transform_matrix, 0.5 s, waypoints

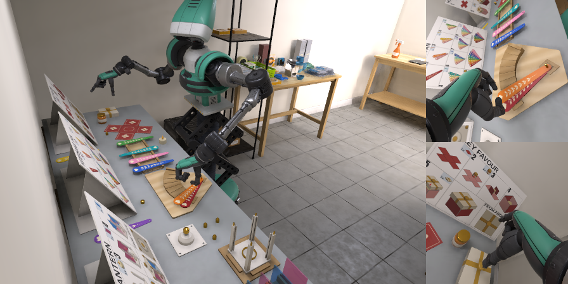R 513 -269 161, 30 -3 -95, 95 0 30, 72, tips 15 -12 123, 15 106 124, 6 44 75, -10 40 67, -21 39 59. L 365 595 75, 13 15 -98, -58 82 4, 10, tips 17 -28 107, 18 -62 108, 6 -43 74, -10 -40 66, -21 -39 60. Base. Camera 717 1381 747, -43 -76 -49, -88 47 6
right matrix: 0.005 0.953 0.302 0.513 1.000 0.004 -0.031 -0.269 -0.031 0.302 -0.953 0.161; gripper: 0.072; thumb: 0.015 -0.012 0.123; index: 0.015 0.106 0.124; middle: 0.006 0.044 0.075; ring: -0.010 0.040 0.067; little: -0.021 0.039 0.059
left matrix: -0.806 -0.576 0.133 0.365 -0.559 0.816 0.147 0.595 -0.193 0.044 -0.980 0.075; gripper: 0.010; thumb: 0.017 -0.028 0.107; index: 0.018 -0.062 0.108; middle: 0.006 -0.043 0.074; ring: -0.010 -0.040 0.066; little: -0.021 -0.039 0.060
base: 0.000 0.000 0.000

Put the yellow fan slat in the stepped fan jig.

right matrix: 0.005 0.954 0.301 0.513 1.000 0.004 -0.031 -0.269 -0.031 0.301 -0.953 0.161; index: 0.016 0.106 0.124; middle: 0.006 0.043 0.075
left matrix: -0.780 -0.572 0.253 0.440 -0.543 0.820 0.178 0.492 -0.309 0.001 -0.951 0.094; gripper: 0.000; thumb: 0.017 -0.035 0.107; index: 0.018 -0.056 0.108; middle: 0.006 -0.044 0.074; little: -0.022 -0.039 0.059
